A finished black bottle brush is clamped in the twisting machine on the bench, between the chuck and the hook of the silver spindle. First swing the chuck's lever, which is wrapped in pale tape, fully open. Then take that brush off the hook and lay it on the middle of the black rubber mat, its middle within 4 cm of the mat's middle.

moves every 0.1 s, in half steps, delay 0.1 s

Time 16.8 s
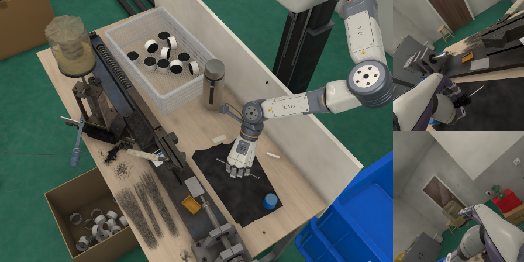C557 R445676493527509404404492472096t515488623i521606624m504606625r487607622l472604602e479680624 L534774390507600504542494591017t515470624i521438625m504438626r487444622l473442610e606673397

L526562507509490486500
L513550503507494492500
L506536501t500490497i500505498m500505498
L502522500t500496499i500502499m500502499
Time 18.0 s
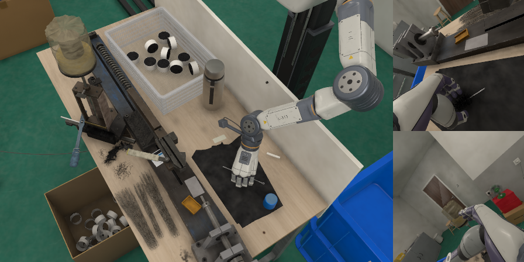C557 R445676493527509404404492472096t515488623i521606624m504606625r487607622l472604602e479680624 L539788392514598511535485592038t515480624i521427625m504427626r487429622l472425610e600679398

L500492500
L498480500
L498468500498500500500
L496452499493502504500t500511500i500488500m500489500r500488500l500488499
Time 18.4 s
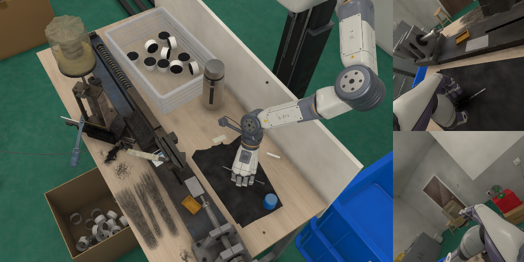C557 R445676493527509404404492472096t515488623i521606624m504606625r487607622l472604602e479680624 L539786392514598511535485592038t515480624i521427625m504427626r487427622l472424610e601678398

L494438499488504509500t500517500i500482500m500483500r500485500l500483498e523468493
L490426500483506514500r500485500e529466494
L485418499479508517500
L484414500476508520500r500496500
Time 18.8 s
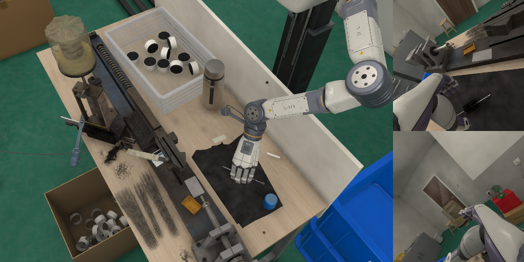C557 R445676493527509404404492472096t515488623i521606624m504606625r487607622l472604602e479680624 L537774392508600502539495592070t515495625i521410625m504411626r487411622l472408608e606673397

L481414498472508521500
L482420500474508520500
L484432500477508517500
L487448499483506514500
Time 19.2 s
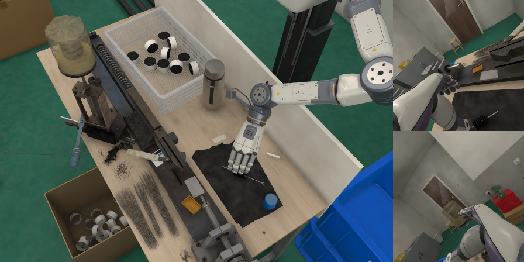C557 R445676493527509404404492472096t515488623i521606624m504606625r487607622l472604602e479680624 L533757391494599484543517589073t515497624i521409625m504410626r487409622l472408608e613670396

L491464498488504509500e508492500
L496480499493502506500e502492500
L498492500497500503500
hold
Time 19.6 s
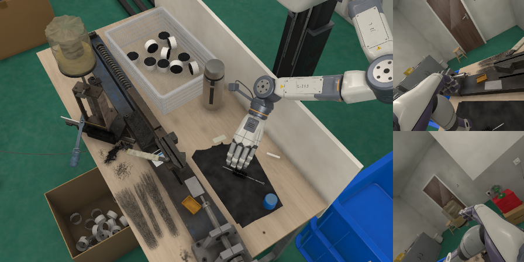C557 R445676493527509404404492472096t515488623i521606624m504606625r487607622l472604602e479680624 L532751390488597477544526586073t515497624i521409625m504410626r487409622l472408608e615668396

L500500500
hold
hold
hold
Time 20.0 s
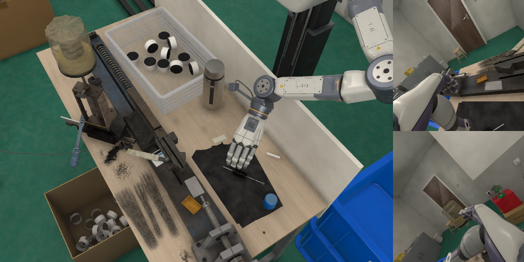C557 R445676493527509404404492472096t515488623i521606624m504606625r487607622l472604602e479680624 L532751390488596477543526586073t515497624i521409625m504410626r487409622l472408608e615668396

hold
hold
hold
hold
